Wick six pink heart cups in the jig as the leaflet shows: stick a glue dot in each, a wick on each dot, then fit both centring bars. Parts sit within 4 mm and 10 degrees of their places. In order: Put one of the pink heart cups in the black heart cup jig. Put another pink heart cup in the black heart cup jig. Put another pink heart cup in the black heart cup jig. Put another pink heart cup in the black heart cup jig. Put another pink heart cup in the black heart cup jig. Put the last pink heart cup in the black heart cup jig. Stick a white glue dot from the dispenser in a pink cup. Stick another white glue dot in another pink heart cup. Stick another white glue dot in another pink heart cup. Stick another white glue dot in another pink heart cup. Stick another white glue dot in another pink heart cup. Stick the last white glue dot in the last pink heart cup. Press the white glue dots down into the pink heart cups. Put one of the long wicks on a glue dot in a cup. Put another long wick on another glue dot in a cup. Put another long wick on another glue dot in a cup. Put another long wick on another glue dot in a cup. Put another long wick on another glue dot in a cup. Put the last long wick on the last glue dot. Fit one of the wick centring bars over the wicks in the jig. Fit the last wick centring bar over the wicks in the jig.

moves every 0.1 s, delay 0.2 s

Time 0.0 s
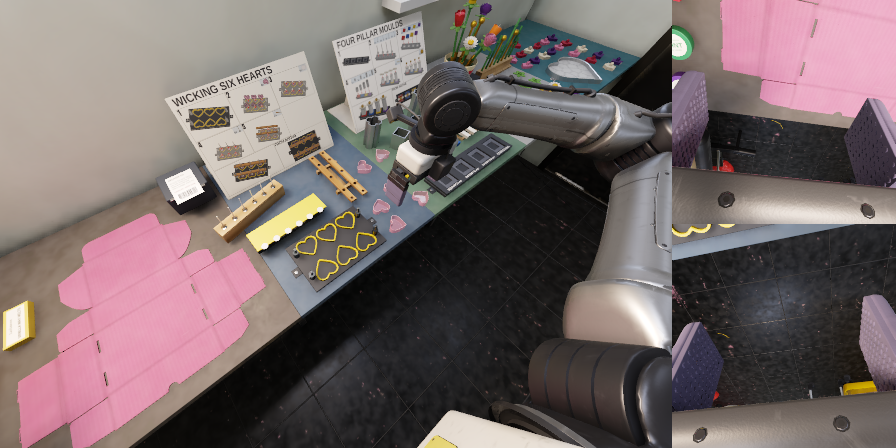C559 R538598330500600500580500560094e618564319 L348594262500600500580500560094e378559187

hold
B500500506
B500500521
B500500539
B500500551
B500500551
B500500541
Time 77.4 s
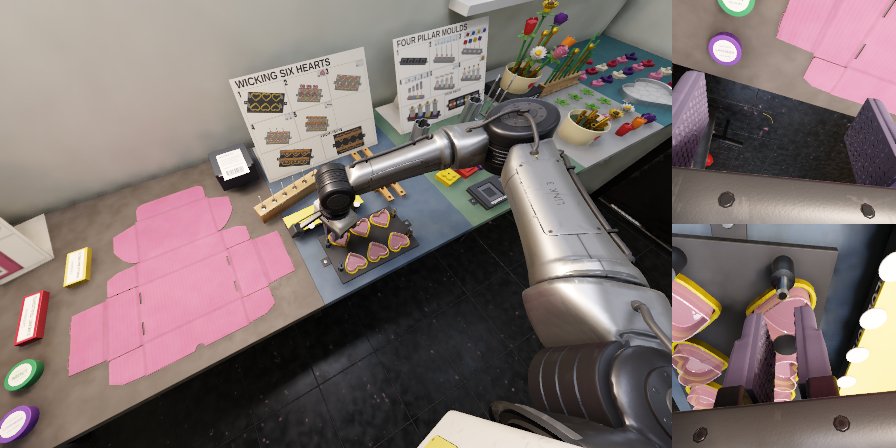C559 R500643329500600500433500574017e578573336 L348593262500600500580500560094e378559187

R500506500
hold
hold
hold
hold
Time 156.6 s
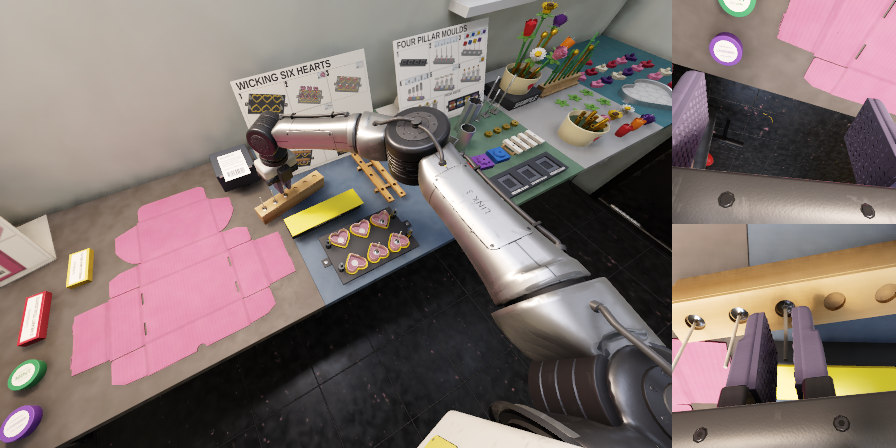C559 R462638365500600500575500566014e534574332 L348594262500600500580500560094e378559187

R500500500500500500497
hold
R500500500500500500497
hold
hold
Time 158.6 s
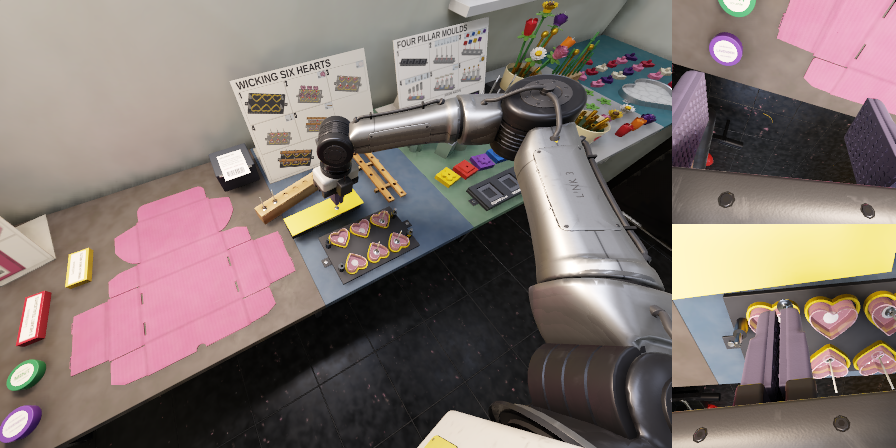C559 R502629346500600500586500552001e578563335 L348594262500600500580500560094e378559187

R528515487499504499500
R517522492
R508524496
R503518499
R501509500
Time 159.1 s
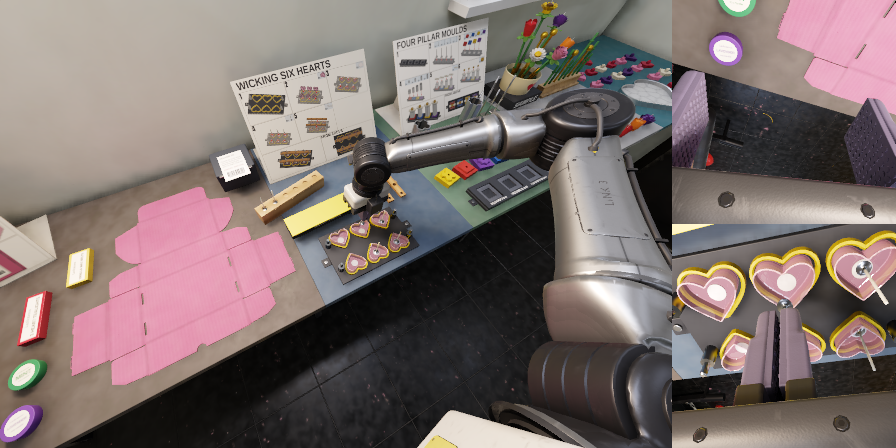C559 R518637339500600500589500545001e595566331 L348594262500600500580500560094e378559187

hold
hold
hold
R499507500
R499513501
R499514501
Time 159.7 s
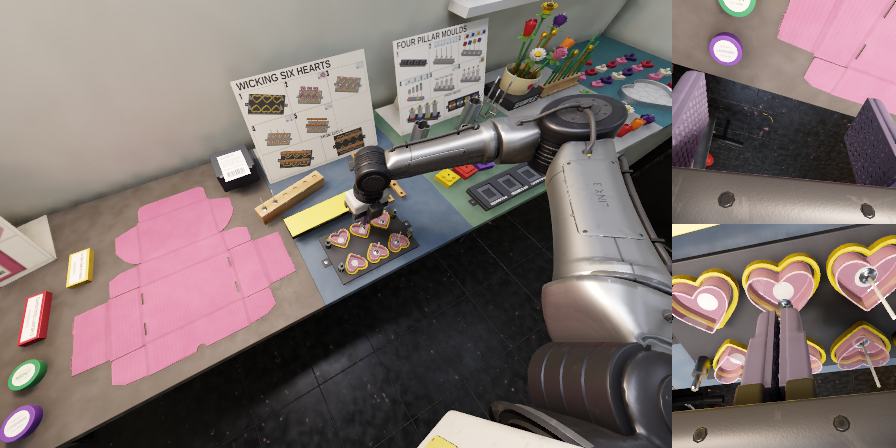C559 R518640338500600500589500546001e595568331 L348594262500600500580500560094e378559187

R499509500
R500505500
R500503500
hold
hold
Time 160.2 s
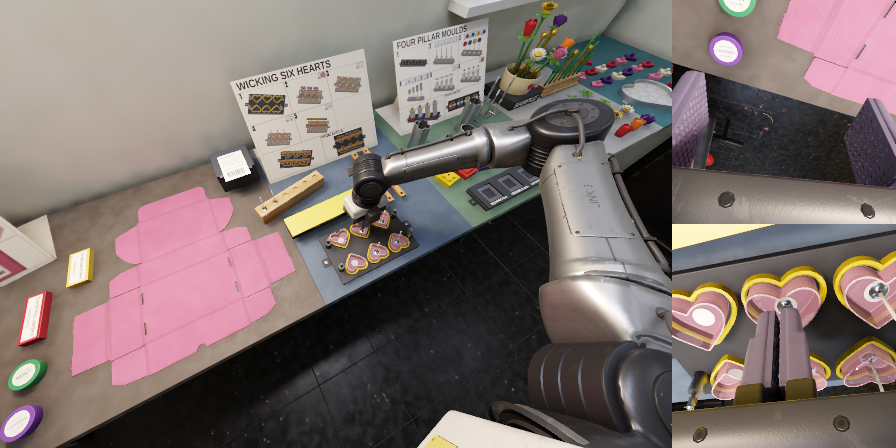C559 R518645339500600500589500546001e594570332 L348594262500600500580500560094e378559187

R500499500
R500497501
hold
hold
hold
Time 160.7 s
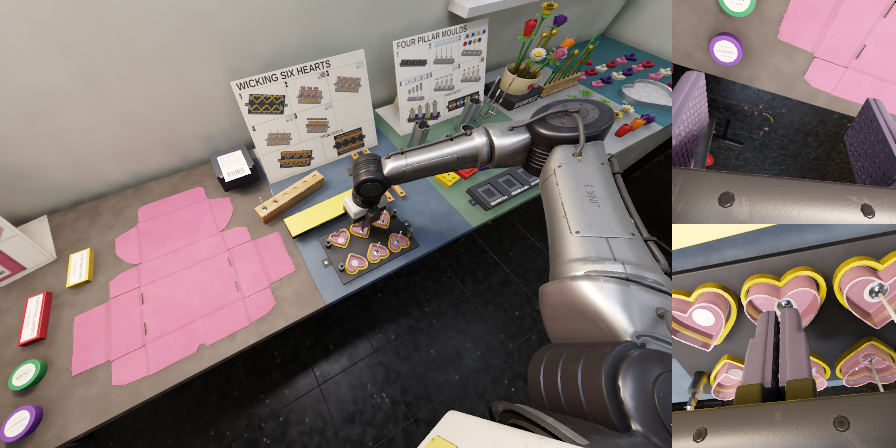C559 R518645339501600500589500546001e594570332 L348594262500600500580500560094e378559187

R500501500
R500502500
R500502500
hold
hold
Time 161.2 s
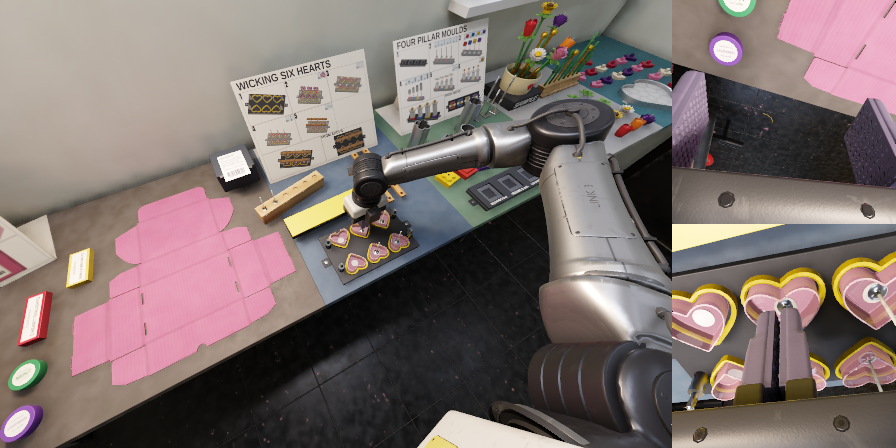C559 R518645339500600500589500546001e594570332 L348594262500600500580500560094e378559187

R500500500500500500519
hold
hold
hold
hold
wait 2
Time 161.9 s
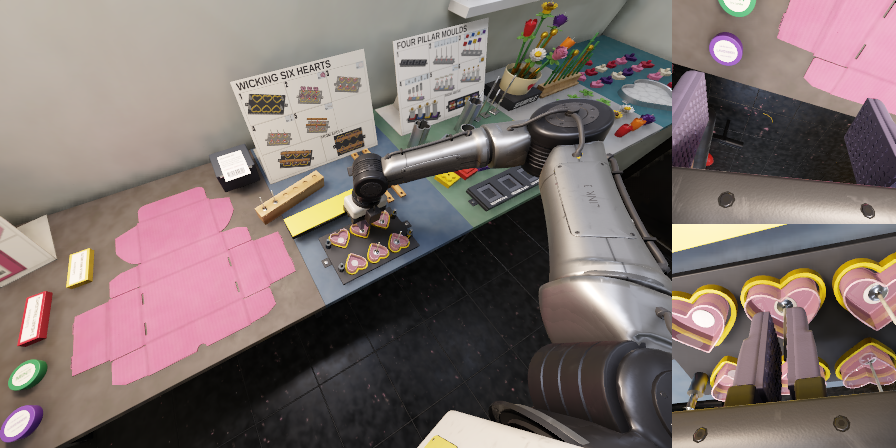C559 R518645339500600500589500546008e594570332 L348594262500600500580500560094e378559187

hold
R500498500
R500486500
R499473500e505487498
R494468502e498484500
R486470504500499500500
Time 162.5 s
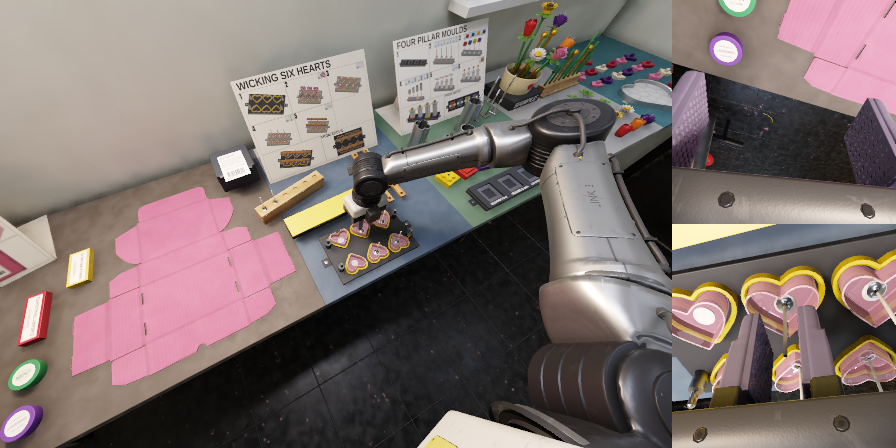C559 R518645339501600500589500546020e594569332 L348594262500600500580500560094e378559187

R472479508500497500500
R460490511500495500500
R451496514500494500500
R448499515500494500500e446498508
R447500515500494500500e446500505
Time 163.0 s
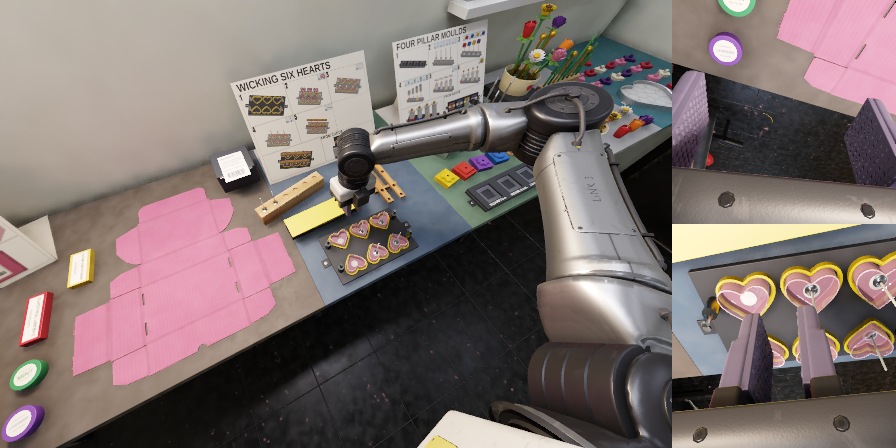C559 R507631342500600500587500549020e586564334 L348595262500600500580500560094e378560187

R447499515501494500500e445503502
R447500515501494501500e445504499
R446500515500494501500e446504495
R447500516500494501500
R450500515501494500500
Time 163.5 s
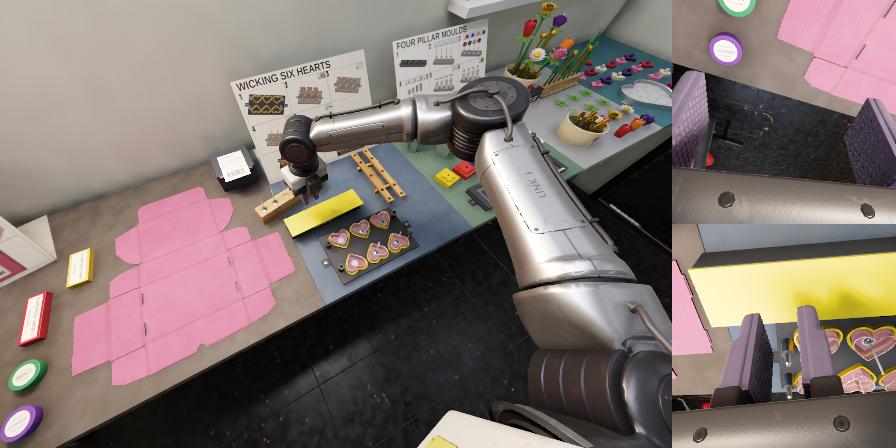C559 R479630350501600500581500559020e557564336 L348595262500600500580500560094e378559187

R462503511501495500500
R475503507
R489503504
hold
hold
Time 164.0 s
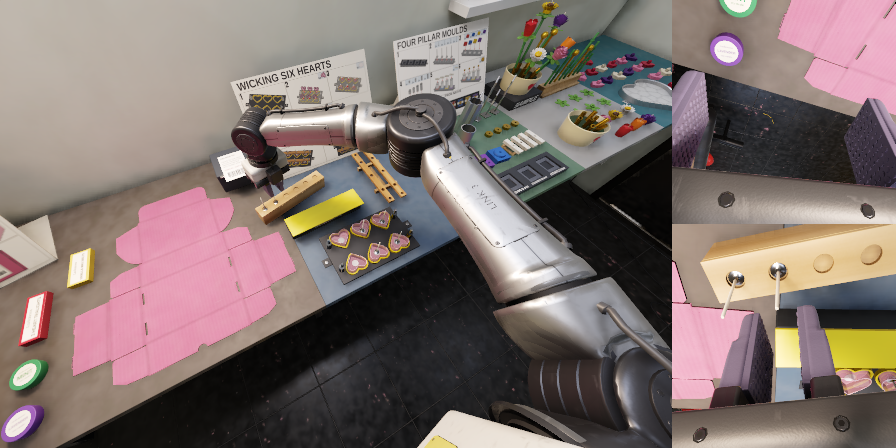C559 R457631357500600499576500565020e533569331 L348594262500600500580500560094e378559187

R501500501500499500500
hold
R500500500
R499501500
R497506503
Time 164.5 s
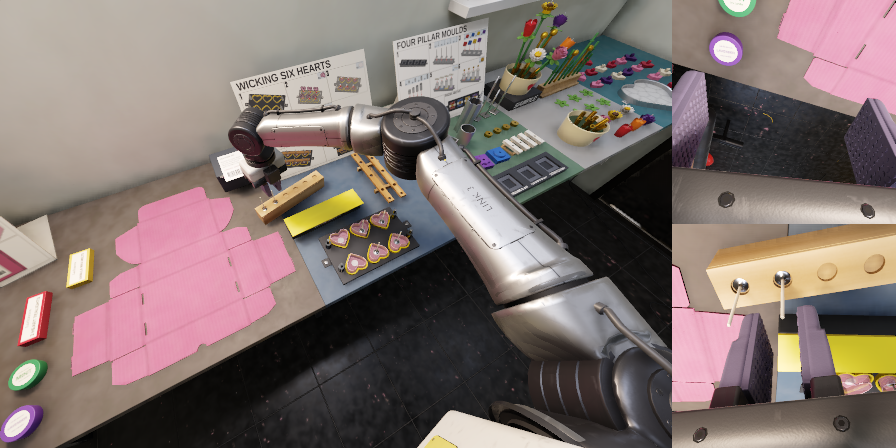C559 R456631357500600500575500566020e532569331 L348594262500600500580500560094e378559187

R495512506
R496516504500501501500
R499517501
R500511500
hold
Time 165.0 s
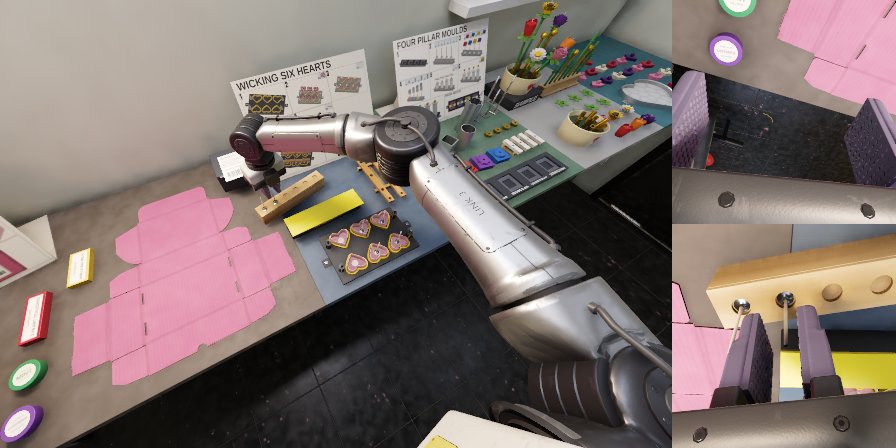C559 R455636359500600500576500565020e529572330 L348594262500600500580500560094e378559187

hold
hold
R501500500500500500494
R501500500
hold
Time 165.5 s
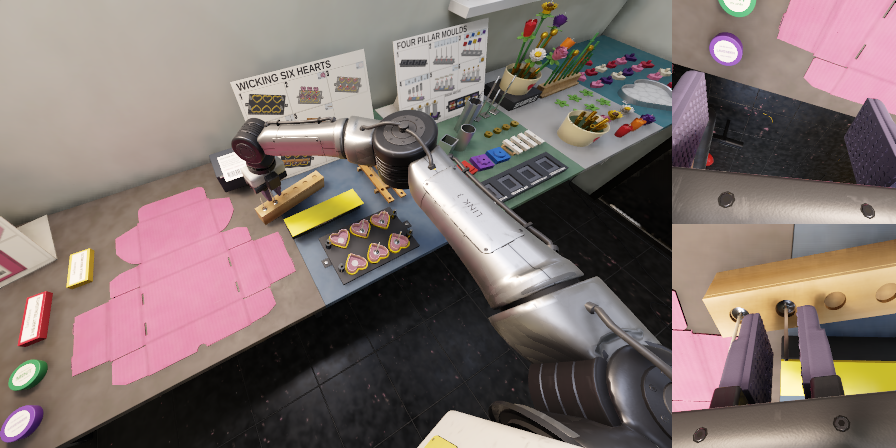C559 R455638359500600500576500565020e529574330 L348594262500600500580500560094e378559187

hold
R499500500500500500494
R500500500
R500500500500500500497
hold
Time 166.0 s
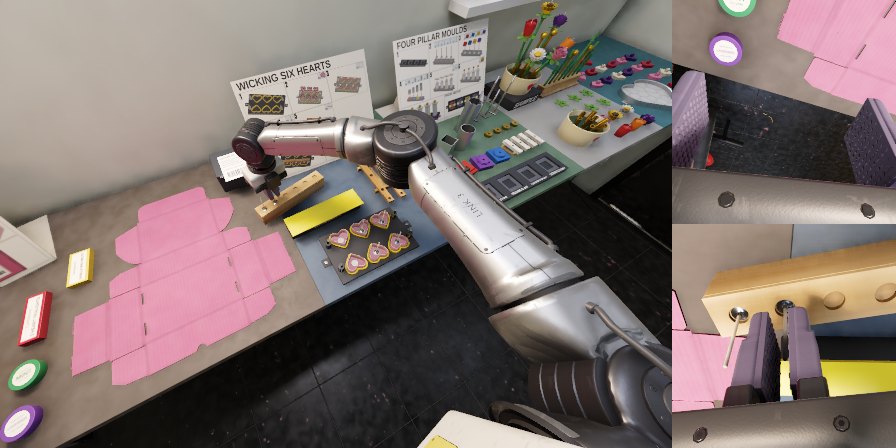C559 R455638359500600500576500565010e529574330 L348594262500600500580500560094e378559187

R500500500500500500497
hold
R500498500
R500488500e501489501
R501479499
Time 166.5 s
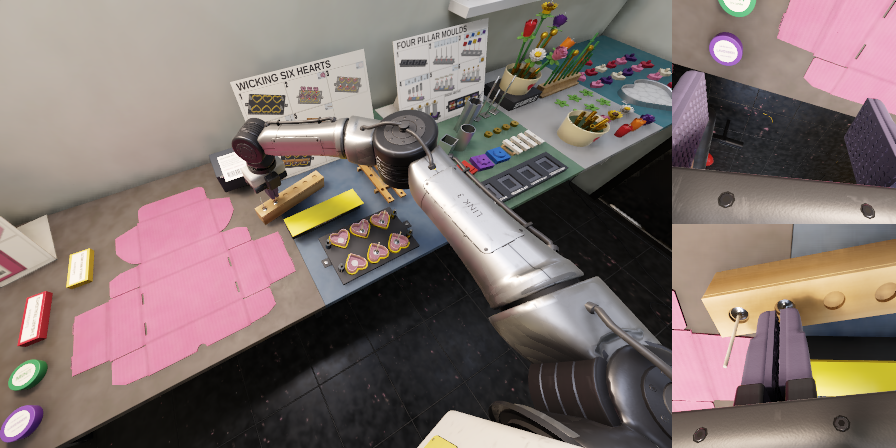C559 R455638359500600500576500565001e529574330 L348594262500600500580500560094e378559187

R506479496500500500504
R513486491500501499500
R523493483500503499500
R532498475500504500500
R538501471500505500500e544490510
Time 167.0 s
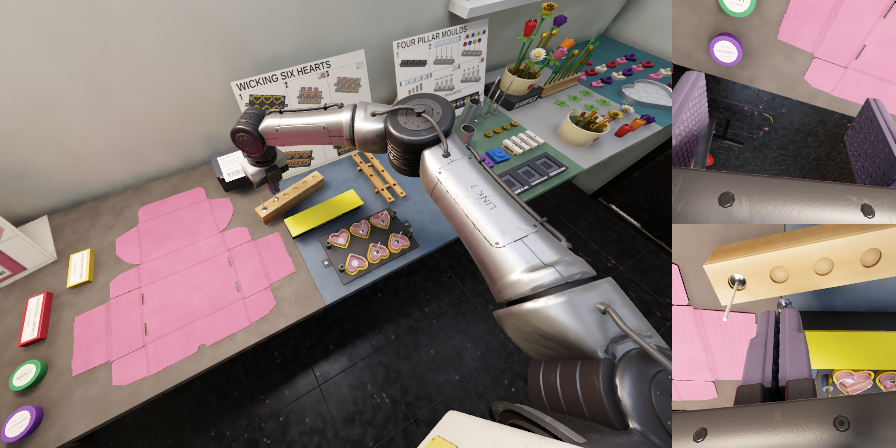C559 R458630356500600500576500565001e533568331 L348595262500600500580500560094e378559187

R541500469500505500500e543490508
R541500468499505500500e543491505
R542500467499505500500
R543501467499505499500
R542500467499505500500
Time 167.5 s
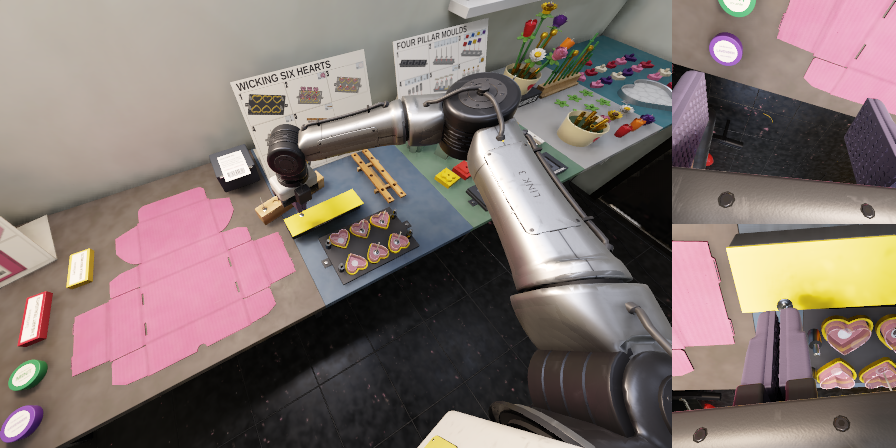C559 R479629340500600501582500558001e555562336 L348594262500600500580500560094e378559187

R541501468499505500500
R541500468500505500500e535497496
R540501469500505499500e535497496
R537504471499505499500e530500495
R528511478499504500500e523506496
